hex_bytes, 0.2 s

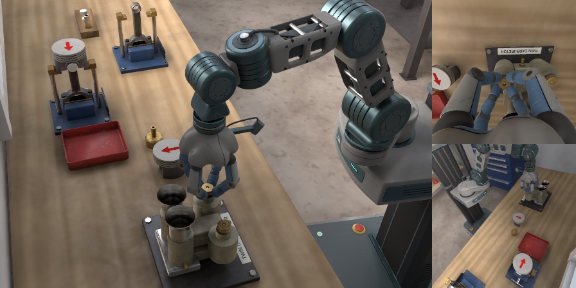R 4 744 730, 0 100 0, -46 0 -89, 18, tips 0 -18 156, 19 0 157, 0 19 157, -18 0 157. Camera 875, 2 65 76, 100 -3 0

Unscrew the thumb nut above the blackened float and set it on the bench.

8047F97FE7F37F82C5F9D800800800800800800800800800800800800
